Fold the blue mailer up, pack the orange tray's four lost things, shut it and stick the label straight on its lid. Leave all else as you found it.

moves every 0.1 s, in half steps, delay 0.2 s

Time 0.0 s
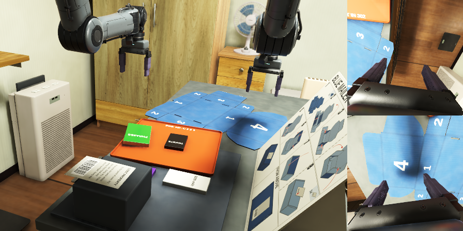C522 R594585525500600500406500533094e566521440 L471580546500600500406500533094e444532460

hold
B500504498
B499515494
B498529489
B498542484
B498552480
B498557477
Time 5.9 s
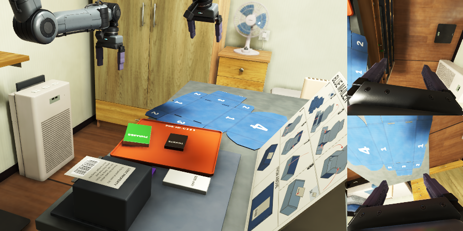C522 R538541544522589540413500549094e564461458 L444580564500600500411500546094e405532482

R510504488497508501500e504494498
R504502493
R501500498
hold
hold
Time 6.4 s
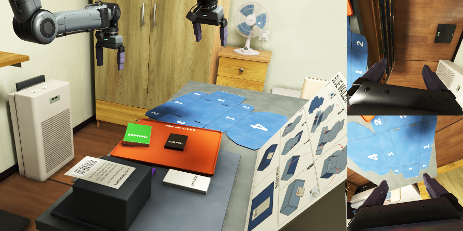C522 R543543539524591535418500557094e566459457 L444580564500600500411500546094e405532482

hold
L502500501
L507496504503502499500
L517488511506504499500
L529482518509504501500
L541474526513506501500
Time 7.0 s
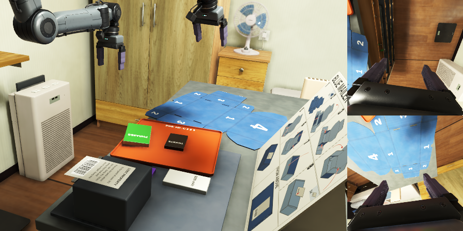C522 R543543539524591535418500557094e566459457 L445580565500600501411500546094e406532483

L553464533519510500500
L566454537523514498500
L578446537525516497500
L588440536528516496500
L598432536531518496500
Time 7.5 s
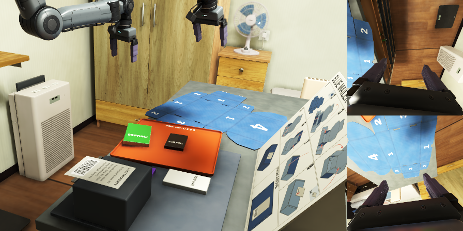C522 R542543539524591535418500557094e566459457 L459570573501598518416491554094e407529489

L606426531534522495500e512474545
L612424521535524493500e510470549
L616424511536526492500e511466547
L618426501536528492500e512462548
L615432490533530492500e511458550
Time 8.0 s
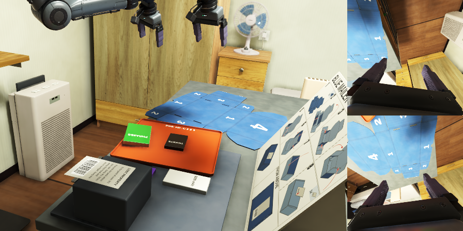C522 R542543539524591535418500557094e566459457 L488550581511588546427476564094e411522501

R500500500 L607442480532534494500e510454551
L601454471529534495500e509452550
L588472465524534499500e508448548
L571488462521536501500e506444546
L553504465518534504500e499442547
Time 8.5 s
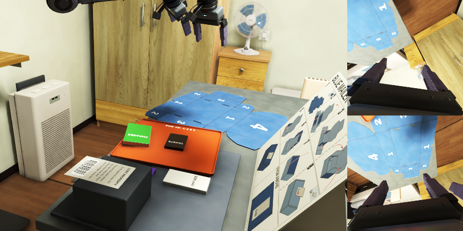C522 R543543539524591535418500557094e566459457 L518535577532570564446458573094e414510515

L530522471514532509500e500440545
L510534480507526511500e497436543
L499530487497518505500e496432540
L495518490484506492500e498434534
L492508490474494486500e497442527
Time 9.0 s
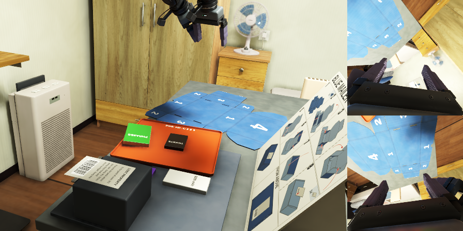C522 R543543539524591535418500557094e566459457 L527539569545564562471445578094e415493527

L486506491471488486500e501446522
L480506494469484490500e499446521
L471506501469482493500e498446518
L462508504470478495500e495448516
L455508507471476498500e494452513
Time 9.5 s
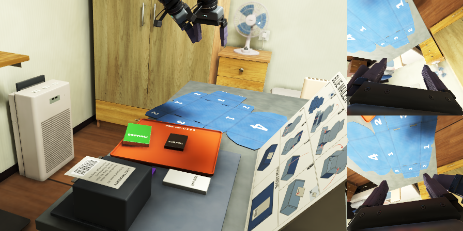C522 R543543539524591535418500557094e566459457 L523541567549572549459469586094e414477535

L453506511474474500500e495452511
L452504512476472501500e497458508
L449504513477472502500e496460507
L449502513479472503500e497462505
L452500512483474504500e495468504
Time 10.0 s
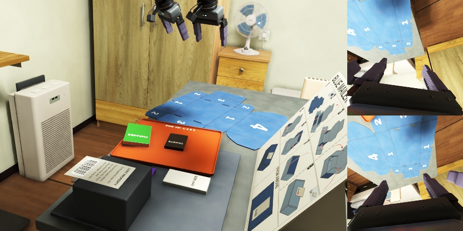C522 R543543539524591535418500557094e566459457 L511543570539583540438491578094e412464538

L458498511486476503500e496474502
L463498510488478504500e495474504
L468498510491482504500e496478502
L474498507493486503500e496484502
L481498504496488502500e498488503
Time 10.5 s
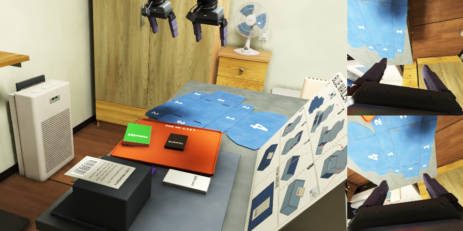C522 R543543539524591535418500557094e566459457 L499543573528589536422499563094e410455539

L489500503497494501500e499492502
Le499496502
hold
hold
hold
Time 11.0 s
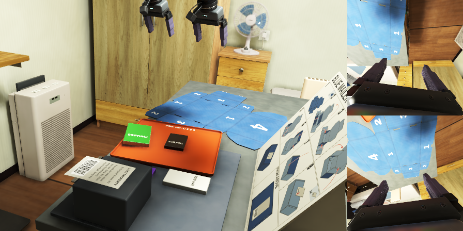C522 R542543539524591535418500557094e566459457 L495543574525590535418500557094e410452540

L500500500
hold
R500502500
R500506500 L500506500
R500516500e500514500 L500516500e500516500
R500526500e500524500 L500526500e503530499
R500534500e500534500 L500534500e502538501
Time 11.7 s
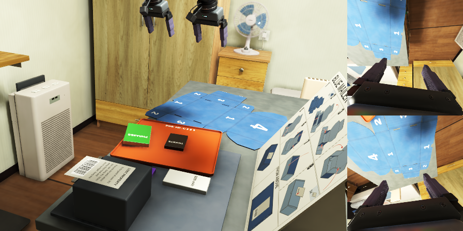C522 R543544539524591535418500557094e566459457 L495544574525590535418500557094e410453540

R500538500e500540500 L500540500e500542500
R500548500e500546500 L500548500e503548499
R500558500e500552500 L498556499e503552499
R500556500e500552500 L500554500e503552499
R500546500e500546500 L500548500e503548499
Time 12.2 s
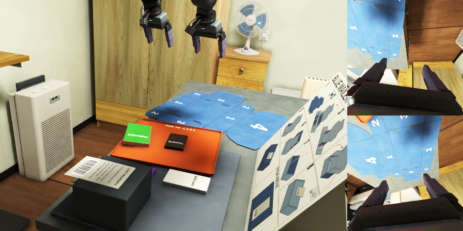C522 R543556539524591535418500557094e566469457 L495555574524591535418500557094e410463540

R500544500e500544500 L500546500e503546499
R500544500e500544500 L500544500e503546499
R500544500e500546500 L498544499e500546500
R500542500e500544500 L500544500e500544500
R500544500e500544500 L500544500e503544499
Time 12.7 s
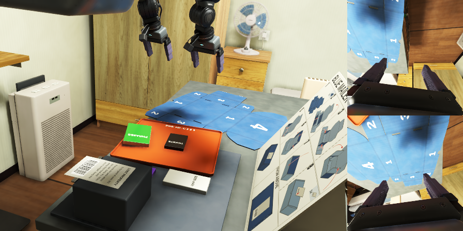C522 R543569539524591535418500557094e566483457 L495569574525591535418500557094e410477539

R500544500e500544500 L500542500e503544499
R500544500e500544500 L500544500e500546500
R500546500e500546500 L500546500e503548499
R500546500e500546500 L500546500e503546499
R500544500e500544500 L500542500e502544501
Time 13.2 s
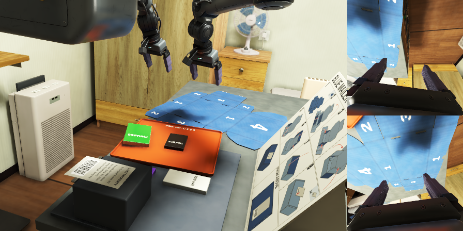C522 R543581539524591535418500557094e566495457 L495581574525591535418500557094e410489539

R500542500e500544500 L500542500e500544500
R500544500e500544500 L500544500e500544500
R500546500e500546500 L500546500e503546499
R500546500e500546500 L500546500e503546499
R500544500e500544500 L500544500e500546500
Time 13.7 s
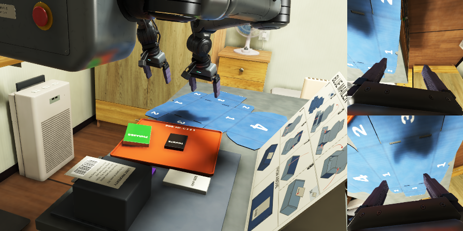C522 R543594539524591535418500557094e566507457 L495593574525590535418500557094e410501539

R500540500e500542500 L500540500e500544500
R500534500e501540498 L498536499e500540500
R500526500e501532498 L500526500e500530500
R500518500e500520500 L502516501e503520499
L502508501
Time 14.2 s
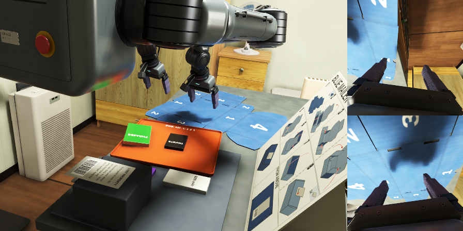C522 R543605539524591535418500557094e566519457 L495604574524591535418500557094e410513540

R500502500
L499500502
hold
hold
R500506500500500500460 L501514498499498502460
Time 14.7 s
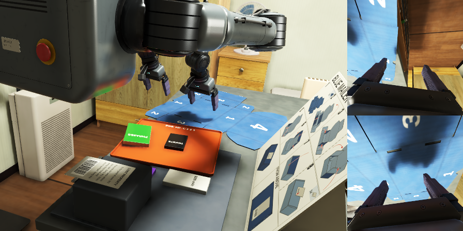C522 R543606539524591535418500557094e566522457 L495606574525590535418500558094e410516540

R500512500500500500460 L503526499499498502460
R500520500500500500460 L501520498500500500460
R500524500
R500526500
R500526500500500500463 L500500500500500500460
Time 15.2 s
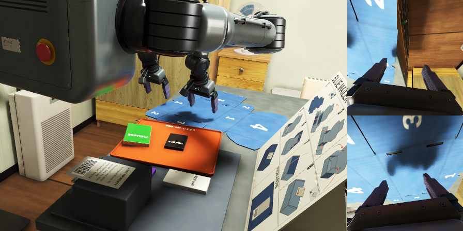C522 R543609539524591535418500557094e566523457 L495609573524591535418500557086e411518539

R500526500 L500500500500500500460
R500524500 L500500500500500500460
R500524500 L500500500500500500464
R500522500
R500518500
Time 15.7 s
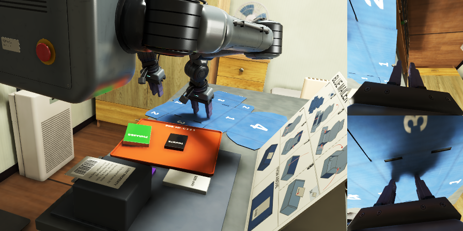C522 R543616539524591535418500557050e565527457 L495609574524591535418500557014e411518539

R500522500
hold
hold
L502514497
L506528494
L507534493
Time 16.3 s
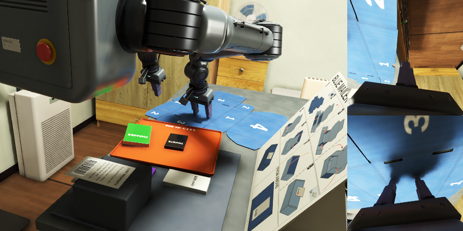C522 R543617539524591535418500557050e565528457 L496609574524591535418500557000e411518539

L507532493
L506524494
L503512495
L502506497
L505504496
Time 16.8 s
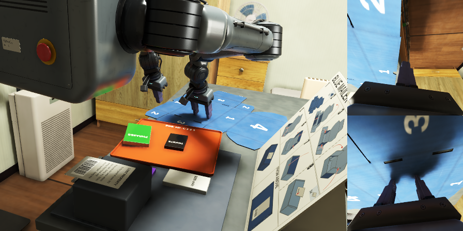C522 R543617539524591535418500557050e565528457 L498617572524591535418500557000e414523538

L510502492
L514498490
L509496494
R500522500 L509492494
L509480494495504492500e488486504
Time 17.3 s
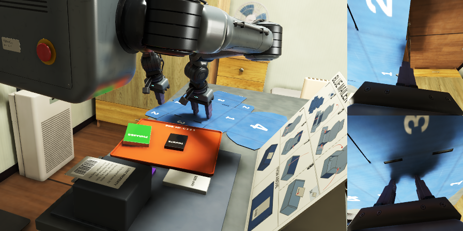C522 R543617539524591535418500557050e565528457 L500618571524591535418500557000e416524538

L510470492490508486500e470480510
L514464490486510482500
L517462487483512475500
L525458483480516471500
L530458479480518471500
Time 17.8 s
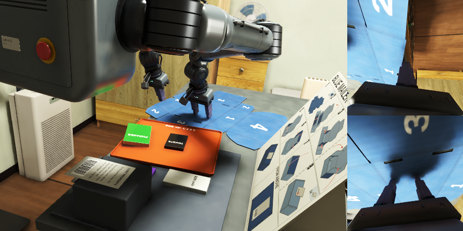C522 R543617539524591535418500557050e565528457 L501613570531591529420508560000e411521539

L538460474480516471500
L542466470480516471500
L545476467482514472500
L547484466486512477500e501514498
L548494464
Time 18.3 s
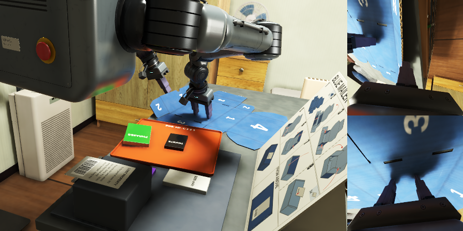C522 R543617539525591535418500557050e565528457 L507602566555583508435537566000e400522541

L548506464498502496500
L546514465
L538516470
L531522472
L527526477
